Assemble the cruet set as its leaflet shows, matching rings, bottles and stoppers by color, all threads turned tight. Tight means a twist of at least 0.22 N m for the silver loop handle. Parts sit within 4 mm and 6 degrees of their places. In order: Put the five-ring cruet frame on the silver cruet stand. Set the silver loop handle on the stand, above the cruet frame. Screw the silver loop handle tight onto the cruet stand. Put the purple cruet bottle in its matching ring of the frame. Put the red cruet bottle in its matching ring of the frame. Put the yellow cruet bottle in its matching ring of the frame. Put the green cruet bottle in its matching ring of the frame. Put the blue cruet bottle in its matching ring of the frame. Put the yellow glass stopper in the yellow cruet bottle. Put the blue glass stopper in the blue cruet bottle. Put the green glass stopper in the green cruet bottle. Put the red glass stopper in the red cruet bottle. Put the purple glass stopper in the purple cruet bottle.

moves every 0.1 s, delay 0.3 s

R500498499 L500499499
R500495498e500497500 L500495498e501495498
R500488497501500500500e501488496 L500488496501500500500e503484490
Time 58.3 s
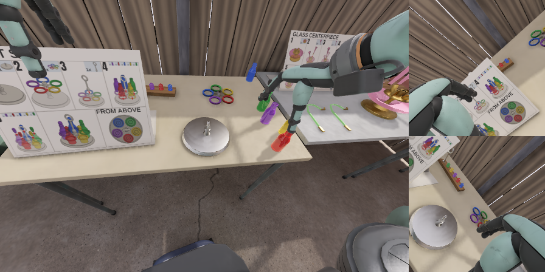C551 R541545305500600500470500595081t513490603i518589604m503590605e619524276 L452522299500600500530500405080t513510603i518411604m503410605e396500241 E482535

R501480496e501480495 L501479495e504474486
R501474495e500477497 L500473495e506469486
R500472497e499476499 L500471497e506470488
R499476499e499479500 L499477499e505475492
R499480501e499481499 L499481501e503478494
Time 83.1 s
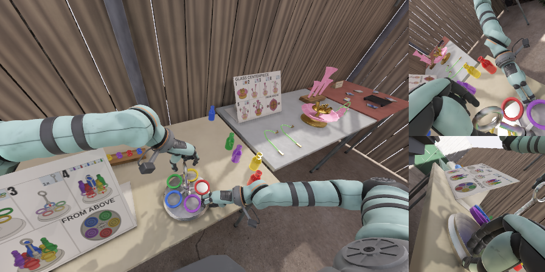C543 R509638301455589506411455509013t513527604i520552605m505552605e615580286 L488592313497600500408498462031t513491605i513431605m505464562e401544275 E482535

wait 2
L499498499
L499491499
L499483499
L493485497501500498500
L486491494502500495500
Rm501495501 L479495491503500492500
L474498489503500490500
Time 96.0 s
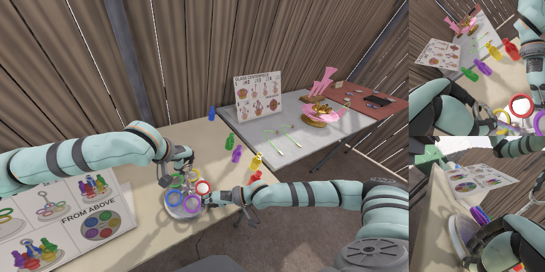C543 R509638301455589506411455509013t513527604i520552605m506552605e615581286 L488595313500600500432500427010t521476604i512441605m506464561e401560275 E482535

hold
L499499499
L499499499
L500499499500500500500t493503500i501500500
L500499498499494500500t492505500i500499500m500500501
L501500497499487500500t492508500i501496500
L501500498500483500500t493508500i501495500m500500502
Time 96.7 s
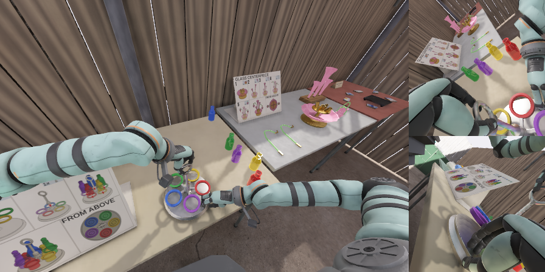C543 R509638301455589506411455509013t513527604i520552605m505552605e615580286 L488595313500600500433500426010t521476604i512442605m506464561e401560275 E482535

Rm500499502 L500497499500484500500t495507500
L500491499t496505500i501496500
L500484499500498500500t498502500
L499477500i500500501
R499505500 L496476499t501499500
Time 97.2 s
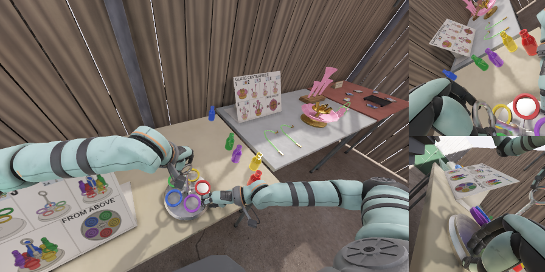C543 R509638301455589506411455509013t513527604i520552605m505552605e615580286 L488595313500600500453500412021t513484604i513437605m506464563e404556277 E482535

R499499500 L489483497
R499491500 L479489495i500501499
R500482500m500499500 L466489492
R504475501500502498500t500495501i500505501m500505499 L456488487
R510472504499506497500t500490500i500510500m500511498 L452489483e461499464
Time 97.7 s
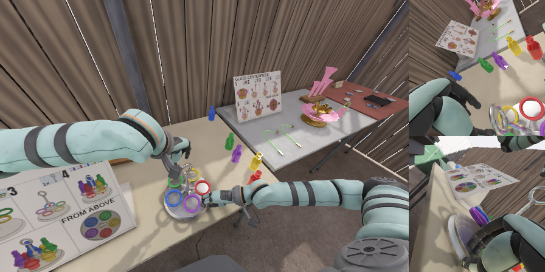C543 R509637301456590505411456510012t513527604i520552605m505551607e615580286 L485585312500600500453500411022t513485604i513436606m506464563e402548276 E482535

R517472510499509496500t500488500i500512500m500513499 L450490482e463500459
R522472520499512494500 L450492482
R524474529498515492500 L449493482
R524481538497516491500 L449493482
R522488544497515491500 L450493483
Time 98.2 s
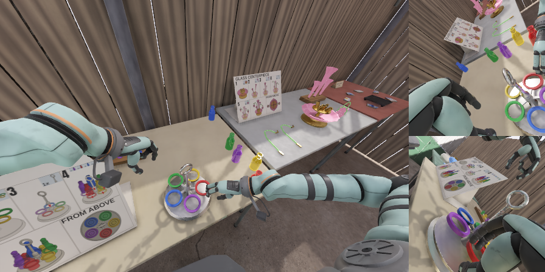C543 R515624305462592508410461519032t513517604i520562605m505562605e620572283 L461579305500600500453500412022t513485604i513437605m506464563e383546258 E482535

R520491548496515490500 L454493484
R520490549495514490500 L462494487
R522487547495514491500 L474496491
R525487546495514491500 L485498494
R526488545495514492500 L494498497
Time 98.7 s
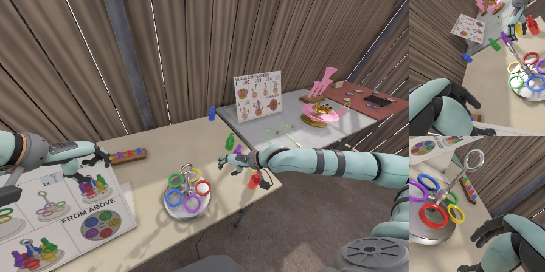C543 R528616329481598510414479547038t513514604i520565605m505564606e621558285 L435576296500600500453500412022t513485604i513437605m506464563e370543229 E482535

R525491541496513493500
R522494535497512495500
R518497527498509497500
R512500517499506498500
R507500509499504498500
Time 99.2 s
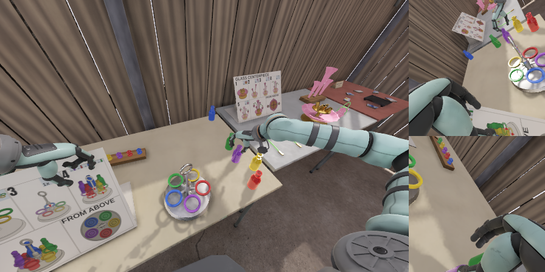C543 R542610353497600502427496568038t513514604i520565605m505565606e617554291 L429575294500600500453500412022t513485604i513437605m506464563e368540219 E482535

hold
hold
hold
hold
hold
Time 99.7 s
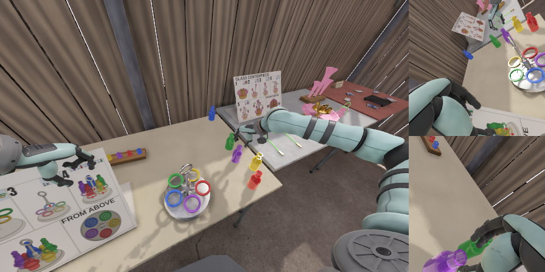C543 R546610360500600500433500574038t513514604i520565605m505565606e615555293 L429575294500600500453500412022t513485604i513437605m506464563e368540220 E482535

R499499499 L500499498
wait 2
R500503498
R501508498
R501512498501500500500
R500515499t500503500i500498500m500497499 L501499499
R500513499t500505500i500496500m500494499
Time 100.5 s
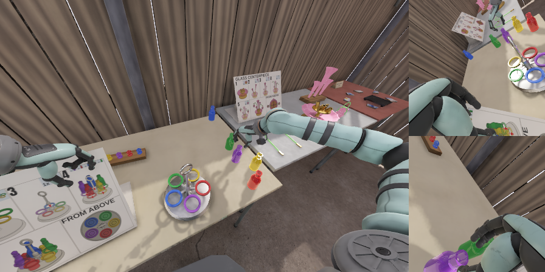C543 R546612359500600500433500574038t513514604i520565605m505565606e615555293 L429575294500600500453500412022t513485604i513437605m506464563e368540219 E482535

R500510499i500496500m500495500
R500505499t500504500i500496500m500496500
Rt500504500i500496500m500496500
Ri500496500m500495500
Rt500503500i500496500m500496500
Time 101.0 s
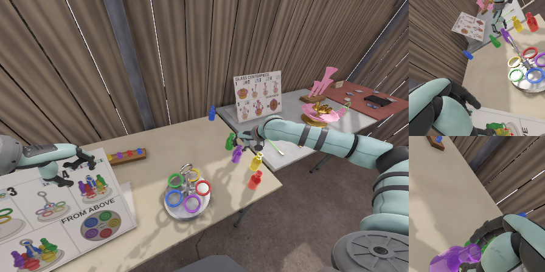C543 R546619359500600501433499574029t513518604i520561605m505559605e615559293 L429576294500600500453500412022t513485604i513437605m506464563e368540220 E482535

Rt500504500i500496500m500496500
Ri500496500m500495500
Rt500499500i500496500m500501500
Ri500496500m500501500
Rt500505499i500499500m500497499
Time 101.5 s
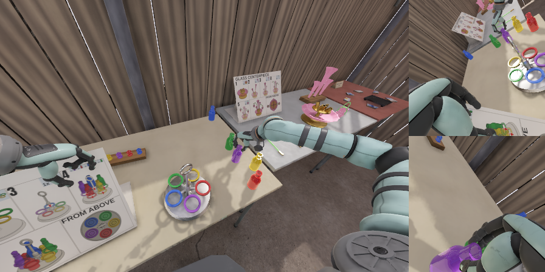C543 R546619359500600501433499574020t513522605i520555605m505554605e615559293 L429576294500600500453500412022t513485604i513437605m506464563e368540220 E482535

Rt501511497i500498499m500494498
Rt501508498i500500499m500496499
R500495498t500508498i500499499
R499490497500499500500i499497499m500496498
R495488492500496500500t500508498m500495498
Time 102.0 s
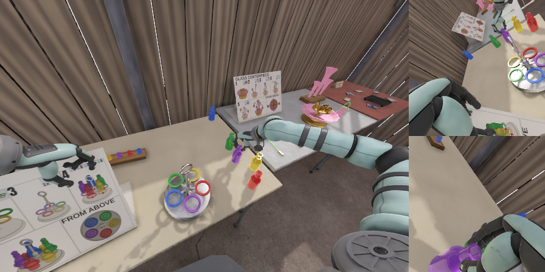C543 R546619359500600501433499574018t513523604i520554605m506553605e615559293 L429576294500600500453500412022t513485604i513437605m506464563e368540220 E482535

R491489486500493500500
R486486478500490500500t501509498
R481482471500486500500t501510498i499496499m499494498
R477479466500483500500t501512498i499495499
R475477464499482500500t501512497
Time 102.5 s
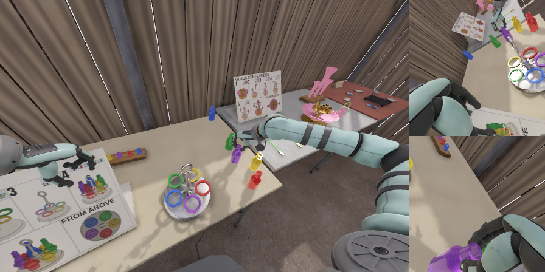C543 R543615355500600501428499569018t513523604i520554605m506553605e615557293 L429576294500600500453500412022t513485604i513437605m506464563e368540219 E482535

R474476463499481500500
R474476463500481501500
R474476463500481501500
R474477463499481500500
R474481462499481500500
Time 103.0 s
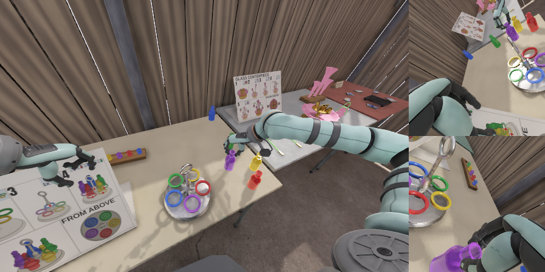C543 R531604337500600501409500542017t513524604i520554605m505553605e616552292 L429576294500600500453500412022t513485604i513437605m506464563e368540220 E482535

R473486462499480500500
R470493463499480500500
R467499464499481501500
R465505466500482501500
R465509469500482500500
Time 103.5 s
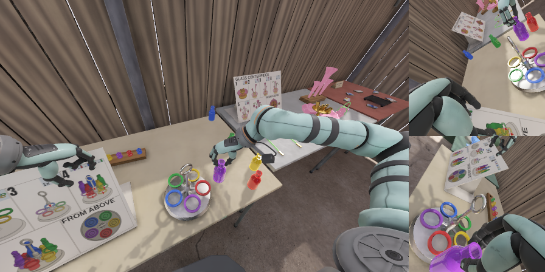C543 R516595317500600501400500507017t513524604i520554605m505553605e611552298 L429576294500600500453500412022t513485604i513437605m506464563e368540220 E482535

R469509475499485500500
R475509481499488501500t500510497m500493497
R483507487500492501500
R490504492500495501500
R496501496
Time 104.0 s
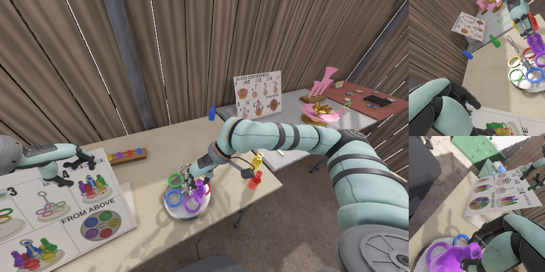C543 R499599301500600500403500476017t513524604i520554605m505553605e594563311 L430576294500600500453500412022t513485604i513437605m506464563e369540220 E482535

hold
hold
hold
hold
hold
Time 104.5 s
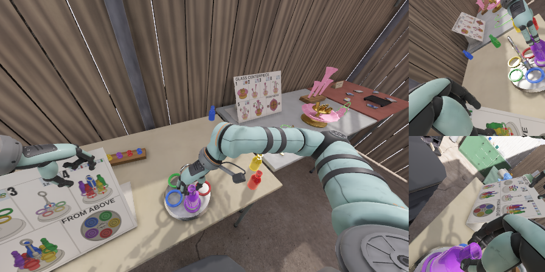C543 R494601298499600500405499470017t513524604i520554605m505553605e588567314 L430576294500600500453500412022t513485604i513437605m506464563e369540220 E482535

R502498499
hold
hold
hold
R500499500
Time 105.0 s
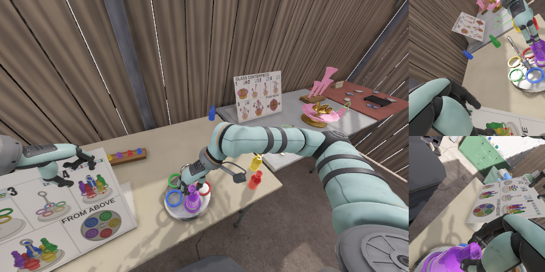C543 R495601299499600499405499470017t513524604i520554605m505553605e588567314 L430576294500600500453500412022t513485604i513437605m506464563e369540220 E482535

R499501501499500500500
R499502500
R500503499
R501504499
R501506499
R501509499
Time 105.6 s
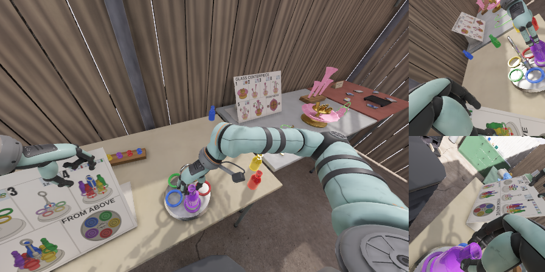C543 R494602299499600498405499470017t513524604i520554605m505553605e588567314 L430576294500600500453500412022t513485604i513437605m506464563e369540220 E482535

R501512499
R501514499
R501516500
R500514500
R500511499
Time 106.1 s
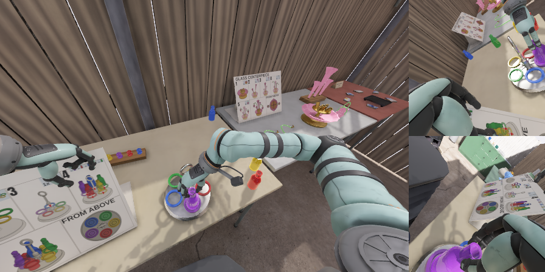C543 R494607299499600498405499470017t513524604i520554605m505553605e589571313 L430576294500600500453500412022t513485604i513437605m506464563e369540220 E482535

R501506499
hold
hold
Rt499508498i500496499m500495499
Rt500503500i500499500m500498500
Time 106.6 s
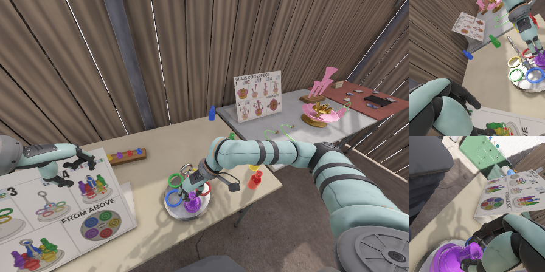C543 R494615299499600498405499470017t513524604i520554605m505553605e589576311 L430576294500600500453500412022t513485604i513437605m506464563e369540220 E482535

Rt500499500i500501500m500501500
Rt500499500i500502500
Rt500498500i500502500m500502500
Rt500498500i500503500m500502500
Rt500495500i500506500m500507500
Rt500493500i500508500m500509500
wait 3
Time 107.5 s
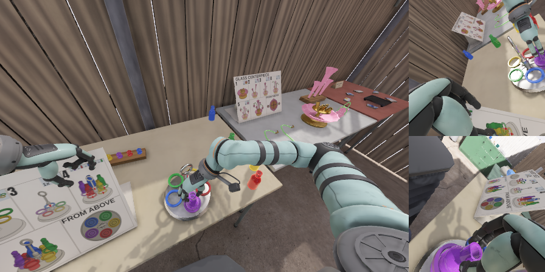C543 R494615299499600499405499470025t513520605i520558605m505557605e589576311 L430576294500600500453500412022t513485604i513437605m506464563e369540220 E482535

hold
R500498499
R500492499
R501487499
R502484499
R504484500500501500500
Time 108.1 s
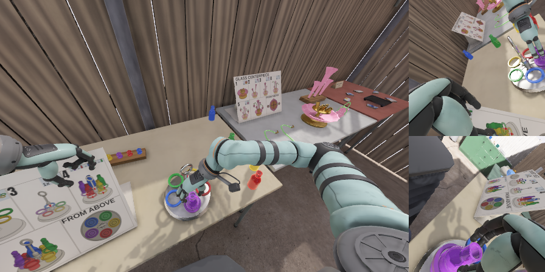C543 R494615299499600499405499470038t512514605i520564605m505564606e589576311 L430576294500600500453500412022t513485604i513437605m506464563e369540220 E482535

R511485503500505500500
R519485506500508500500
R528486509500512500500
R535487512500515500500e538482477
R540493515500517500500
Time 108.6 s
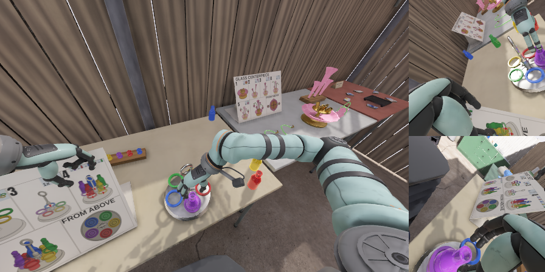C543 R497607300499600499404499473038t512514605i520564605m505565606e591570312 L430576294500600500453500412022t513485604i513437605m506464563e369540220 E482535

R542498517500518500500
R543503517500518499500
R542506517500518499500
R541506516500518499500
R540504515500518499500
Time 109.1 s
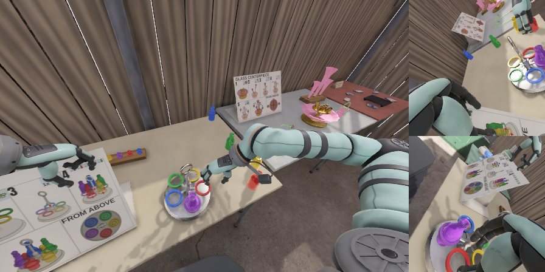C543 R515603307498600499400498501038t512514605i520564605m505565606e611558298 L429576294500600500453500412022t513485604i513437605m506464563e368540220 E482535

R539503513501518499500
R539503513501517499500
R539504513500517500500
R538505513500517500500
R532506512500515499500
